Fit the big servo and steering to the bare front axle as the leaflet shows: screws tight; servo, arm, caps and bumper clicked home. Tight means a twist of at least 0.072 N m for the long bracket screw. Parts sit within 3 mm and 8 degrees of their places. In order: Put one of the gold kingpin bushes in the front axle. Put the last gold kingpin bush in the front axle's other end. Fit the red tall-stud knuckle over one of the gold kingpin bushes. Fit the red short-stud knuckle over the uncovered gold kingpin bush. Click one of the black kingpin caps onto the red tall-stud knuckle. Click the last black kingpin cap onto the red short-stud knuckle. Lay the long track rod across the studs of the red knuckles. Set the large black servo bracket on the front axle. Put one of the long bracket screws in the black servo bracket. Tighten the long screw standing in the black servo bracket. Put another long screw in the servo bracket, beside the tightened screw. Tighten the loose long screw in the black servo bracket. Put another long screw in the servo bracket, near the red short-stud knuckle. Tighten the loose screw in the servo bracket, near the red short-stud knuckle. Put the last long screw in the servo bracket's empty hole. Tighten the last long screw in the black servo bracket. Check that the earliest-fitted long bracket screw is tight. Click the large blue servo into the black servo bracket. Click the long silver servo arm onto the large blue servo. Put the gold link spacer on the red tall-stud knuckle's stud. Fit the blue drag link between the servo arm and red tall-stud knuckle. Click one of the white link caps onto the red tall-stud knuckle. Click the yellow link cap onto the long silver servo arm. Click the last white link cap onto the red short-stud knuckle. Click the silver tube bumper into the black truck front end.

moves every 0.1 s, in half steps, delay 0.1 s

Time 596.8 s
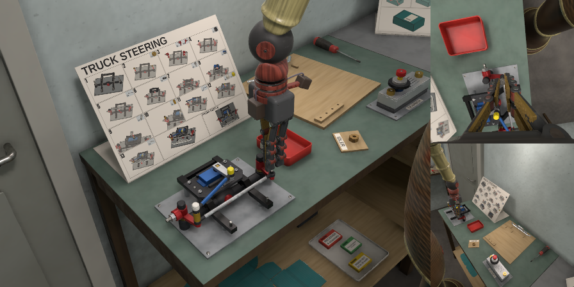C537 R517660443500600500551500414011e562497427

hold
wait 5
R504500499
R502504499
R502506499
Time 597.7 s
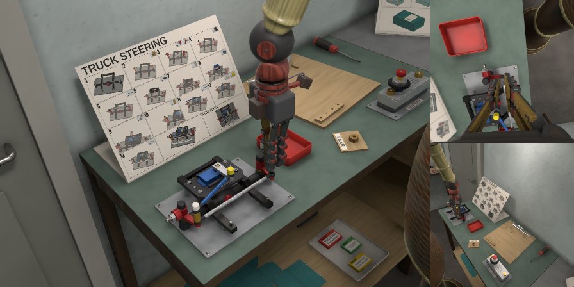C537 R518660443500600500551500414011e562497427

R503506501
R503508501
R504508499
R504508499
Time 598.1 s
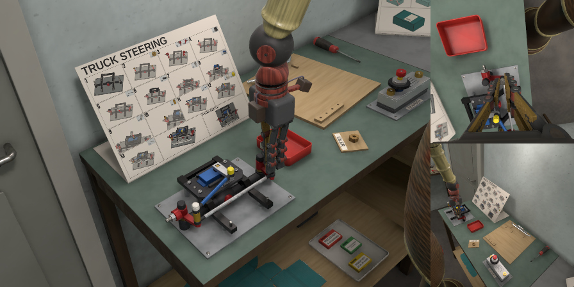C537 R518662443500600500551500414011e561499428

R504508499
R504508499
R504508499
R502506499
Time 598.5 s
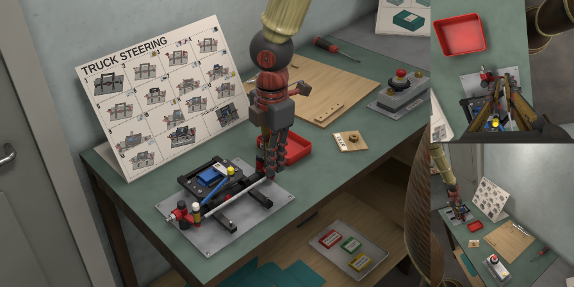C537 R518664443500600500551500414011e560500428

R502496499
hold
hold
hold
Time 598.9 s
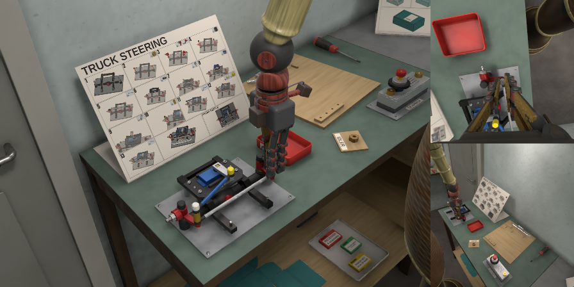C537 R518665443500600500551500414011e559501428

hold
hold
R504498499500500500510
hold
R503498501
